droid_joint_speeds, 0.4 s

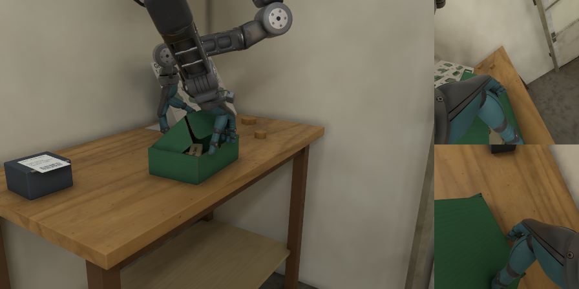R joints -22 12 -48 101 -7 -84 18, 95 -47 107, -58 -37 -73, 61 39 -69, 88, tips 14 -6 124, 21 95 126, 4 100 125, -13 100 122. L joints -48 26 -50 101 -7 -19 -34, -79 4 94, 5 0 -100, -12 99 0, 96, tips 15 13 123, 21 -105 124, 4 -107 125, -13 -107 122. Torso joints 735. Base. Camera -665 870 419, 55 -78 -30, -82 -57 1

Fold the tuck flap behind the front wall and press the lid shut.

[-0.06, 0.05, 0.01, 0.06, -0.02, 0.09, 0.05, 0.11, 0.000, 0.000, 0.000, 0.000, 0.007, -0.003, 0.000, 0.000, 0.000, 0.000, 0.000, 0.000, 0.02, 0.01, -0.01, 0.00, 0.02, -0.01, 0.00, 0.00, 0.000, 0.000, 0.000, 0.000, 0.000, 0.000, 0.000, 0.000, 0.000, 0.003, 0.000, 0.000, 0.000, 0.000, 0.000, 0.000]
